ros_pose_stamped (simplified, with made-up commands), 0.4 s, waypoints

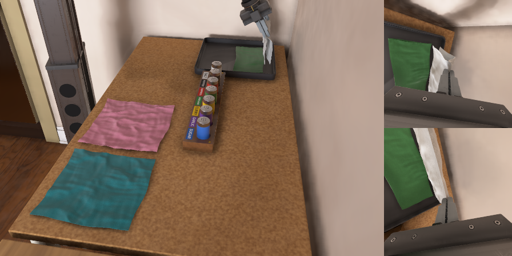R 659 -55 165, 49 -15 -86, 82 -25 51, 2. L 712 118 166, 50 -15 -85, 82 -25 52, 2. Base. Camera 207 -1283 677, 10 79 -61, 99 -13 0
right_pose: {position: {x: 0.6591, y: -0.0552, z: 0.1653}, orientation: {x: 0.773, y: 0.576, z: 0.159, w: 0.214}}
right_gripper: {position: 0.0019}
left_pose: {position: {x: 0.7115, y: 0.1177, z: 0.1659}, orientation: {x: 0.773, y: 0.574, z: 0.160, w: 0.218}}
left_gripper: {position: 0.0021}
base: {forward: 0.0000, left: 0.0000, turn_left: 0.000}

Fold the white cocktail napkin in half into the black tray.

right_pose: {position: {x: 0.6724, y: -0.0598, z: 0.1650}, orientation: {x: 0.771, y: 0.575, z: 0.164, w: 0.219}}
right_gripper: {position: 0.0000}
left_pose: {position: {x: 0.7242, y: 0.1131, z: 0.1646}, orientation: {x: 0.772, y: 0.573, z: 0.163, w: 0.221}}
left_gripper: {position: 0.0055}
base: {forward: 0.0002, left: 0.0000, turn_left: 0.000}
